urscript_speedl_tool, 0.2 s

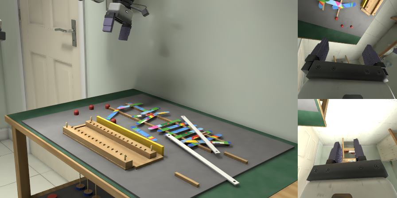R -502 206 1151, -29 94 18, -52 0 -85, 34. L -123 193 1489, -21 92 -34, -51 -40 -77, 94. Base. Camera 492, 0 29 96, 100 -1 0

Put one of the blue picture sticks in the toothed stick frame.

speedl(in_tool([0.000, 0.000, 0.000, 0.00, 0.00, 0.00]), a=5) # right
rq_move(162) # right
speedl(in_tool([0.000, 0.000, 0.000, 0.00, 0.00, 0.00]), a=5) # left
rq_move(0) # left
set_base([0.046, -0.001, 0.28])
